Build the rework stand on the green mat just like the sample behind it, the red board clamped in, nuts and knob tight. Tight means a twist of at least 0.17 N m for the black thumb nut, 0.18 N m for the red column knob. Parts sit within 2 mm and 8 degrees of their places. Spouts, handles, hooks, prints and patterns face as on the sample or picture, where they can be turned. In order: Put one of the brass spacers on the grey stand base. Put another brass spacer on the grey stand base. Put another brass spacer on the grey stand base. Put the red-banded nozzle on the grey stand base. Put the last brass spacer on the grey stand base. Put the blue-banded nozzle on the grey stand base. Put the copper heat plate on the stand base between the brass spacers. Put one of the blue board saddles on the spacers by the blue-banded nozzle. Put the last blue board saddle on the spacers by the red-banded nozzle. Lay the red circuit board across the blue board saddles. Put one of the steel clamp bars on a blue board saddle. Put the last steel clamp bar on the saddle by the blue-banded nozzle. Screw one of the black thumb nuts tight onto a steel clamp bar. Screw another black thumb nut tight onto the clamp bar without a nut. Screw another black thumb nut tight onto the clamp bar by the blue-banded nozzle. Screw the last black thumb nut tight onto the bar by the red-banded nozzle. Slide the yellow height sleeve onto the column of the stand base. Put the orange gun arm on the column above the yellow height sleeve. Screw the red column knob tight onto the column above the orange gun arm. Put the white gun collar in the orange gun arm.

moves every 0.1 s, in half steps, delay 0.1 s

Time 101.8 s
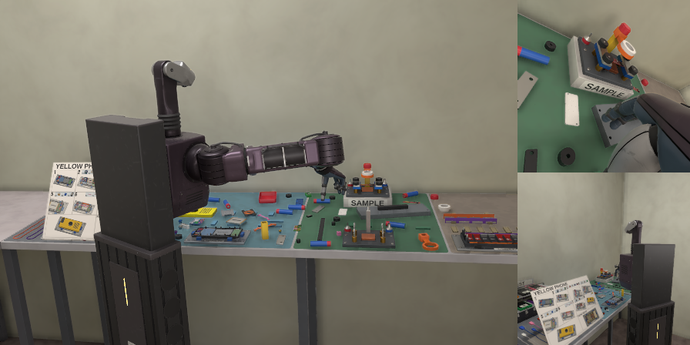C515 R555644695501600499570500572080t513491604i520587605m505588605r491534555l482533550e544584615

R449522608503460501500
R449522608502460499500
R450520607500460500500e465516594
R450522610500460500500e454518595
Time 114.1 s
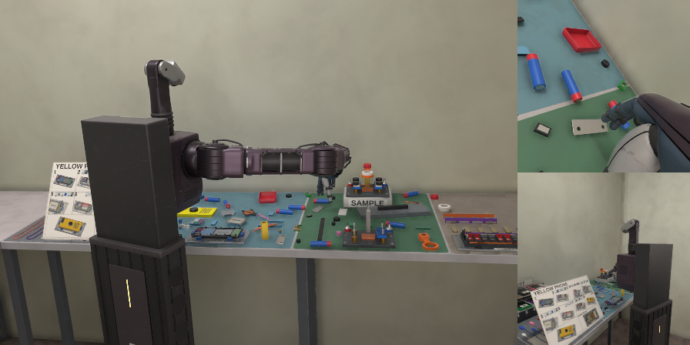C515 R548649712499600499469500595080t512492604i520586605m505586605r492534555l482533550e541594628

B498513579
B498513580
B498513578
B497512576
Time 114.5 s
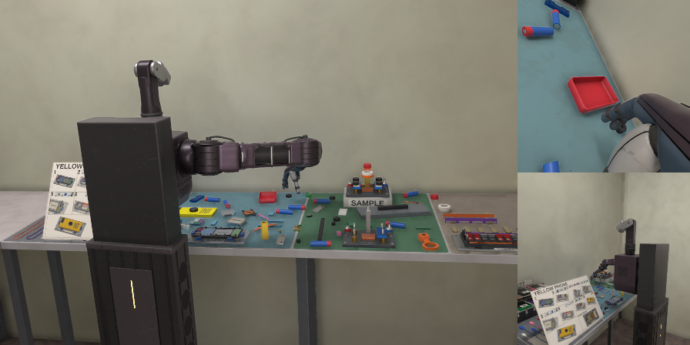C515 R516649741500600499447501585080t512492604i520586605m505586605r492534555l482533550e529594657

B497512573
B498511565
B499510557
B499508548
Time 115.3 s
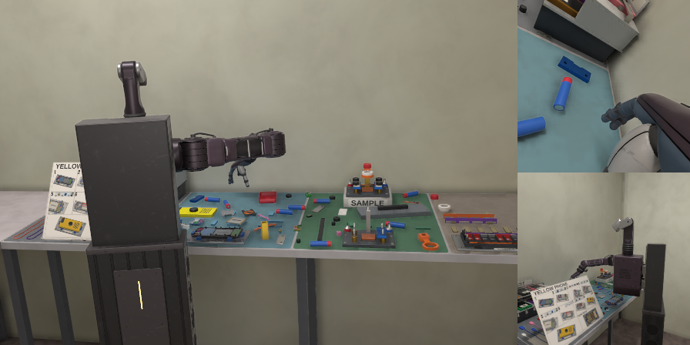C515 R471649764500600499425501567080t512492604i520586605m505586605r492534555l482533550e507594688

hold
hold
hold
hold
hold
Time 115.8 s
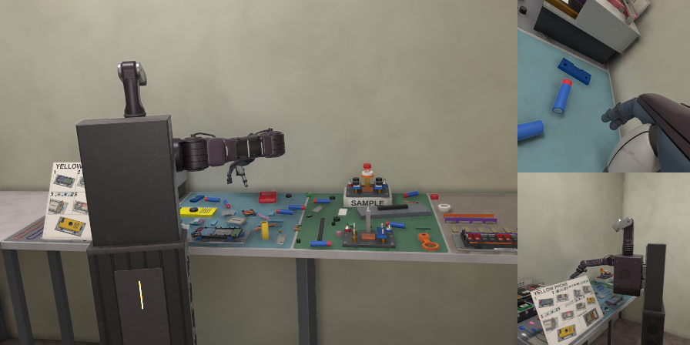C515 R471649764500600499425501567080t512492604i520586605m505586605r492534555l482533550e507594688

R470502509500494500500t500505500i500496500m500495500
R439506518500488500500t500513500i500487500m500488500
R413510529502482499500t500513500m500488500
R399510533502478499500t500512500i500489500m500488500
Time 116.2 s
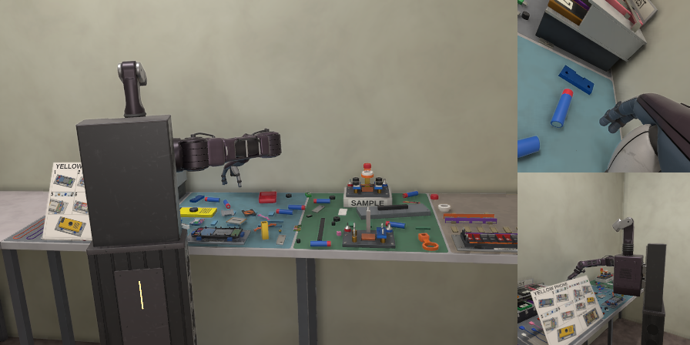C515 R460650768500600499420500560060t513503604i520575605m505576605r492534555l482533550e501596694

R393512535502478499500t500502500i500499500m500498500
R390512535501480502500t500508500i499496500m500496500r500500499e419512558
R395514534501482502500t500505500i500495500m500495500r499500500e414510552
R407516530502484499500i500495500m500495500
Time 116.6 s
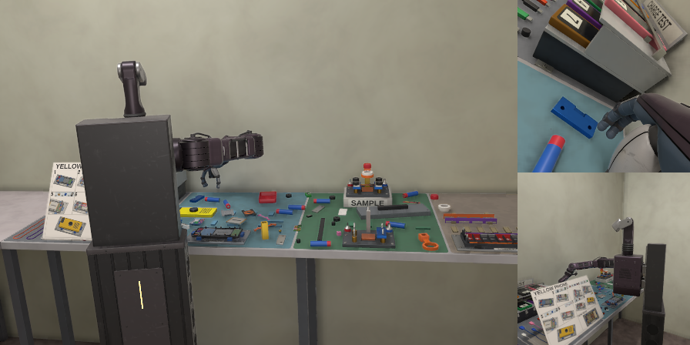C515 R438653775500600499412500548046t513511605i520570605m505570605r492534555l482533550e484598706

R433528519502488499500t500501500i500499500m500499500r500500501
R465532509503492501500t501509499i499496500m500496499r500500499l500500499
R489522502t500499500i500499500m500499500r501500500l500499500
R499508498t500507499i500495499m500496499r500500499
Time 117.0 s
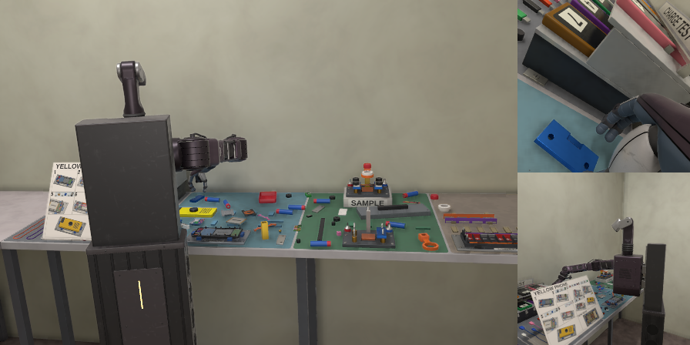C515 R429659778500600500409500542037t513516604i520566605m505566605r492534555l482533549e473603710

Rt500497501i501500500m500500501r500500501l500500501
Rt500498500
Ri500501500
R499504498
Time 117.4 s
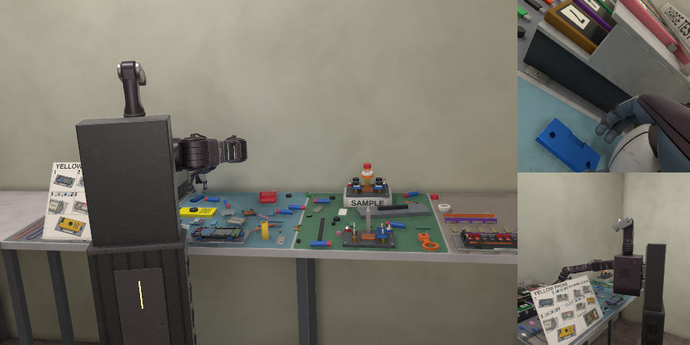C515 R429659778500600500409500542039t513514604i520565605m505566606r492534556l482533550e474603710

R499510498
R499520498
R499526498
R499522498
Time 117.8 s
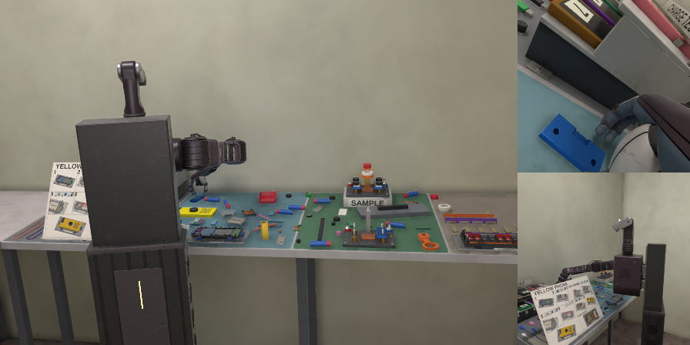C515 R429663778500600500409500542039t513514604i520565605m505566606r492534556l482533550e472605710

R499512498
R499504498
hold
hold
Rt500505500i500490500m500494499
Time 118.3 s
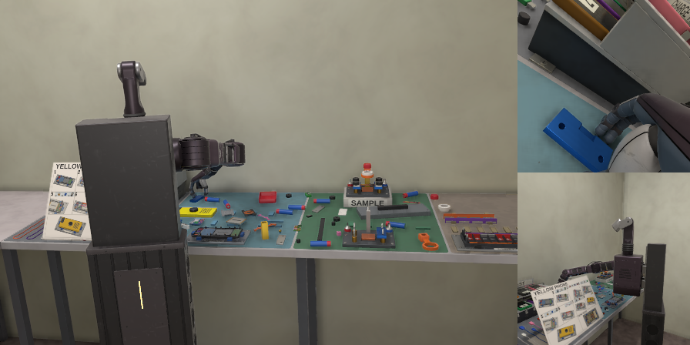C515 R429665778500600501409499542039t513514604i520565605m505565606r492534556l482533550e472606710

hold
Rt500505500i500496500m500495500
Rt500504500i500497500m500496500
Rt500504500i500501500m500496500
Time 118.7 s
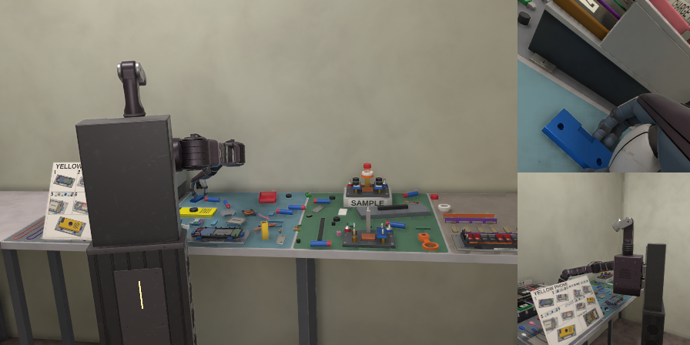C515 R429665778500600500409500542029t513517604i520558605m505559605r492534556l482533550e472606710

Rt500505500m500496500
Rt500506499i499497500m500498500r500500499l500500499
Rt501517496i499491498m500494498r500500498l500500498
Rt502527491i498486496m500489495r500500497l501500498
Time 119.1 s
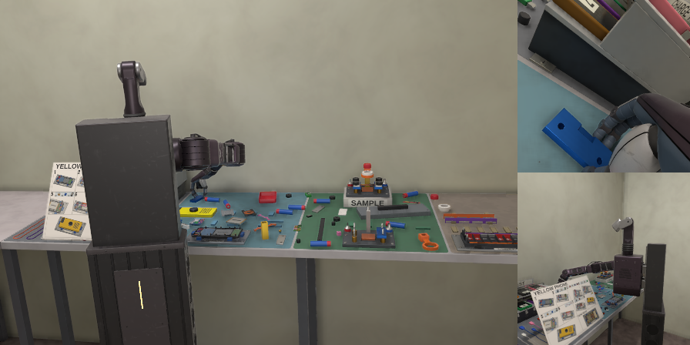C515 R429665778500600500409500542025t513519604i520557605m505557605r492534555l482533550e472606710

Rt502525492l501500498
Rm499488495r500500498l501501498
Rt502522493m499489496r500500498l501500498
Rt502520494i499489497m499490497r500500498l500500498
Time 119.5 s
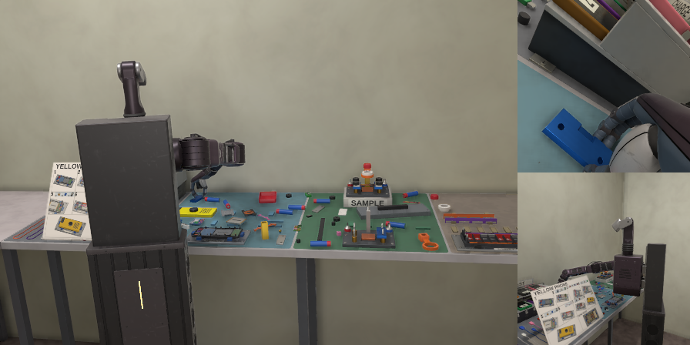C515 R429665778500600500409500542023t512520604i519556605m505556605r492534552l483533547e472606710

Rt502518495i499490497m500491497r500500498l500500498
Rt502516496i499491498m500492497r500500498l500500498
R499482498499508498500t502514496i499492498m500493497r500500498
R499452498499520498500t501513497r500501498l500501498
R509434484502538499500t501512497i500493498m500494498e563442488
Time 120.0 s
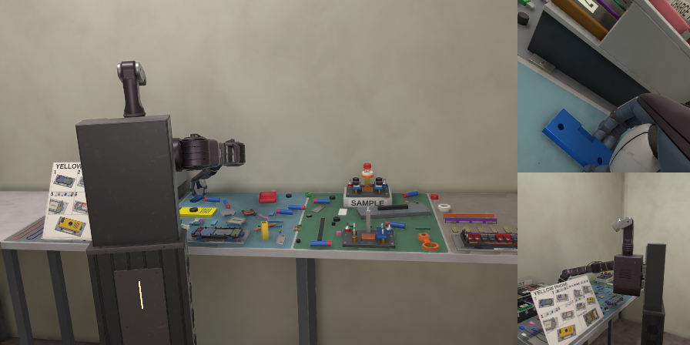C515 R429663778500600500411500546024t513520604i519556605m505556605r492533549l482533545e474603709

R524436461502554499500t501514497i500492498
R539454437500564500500t501515496r500501499l500501499
R544474423499566503500m499493498
R544486419498566504500
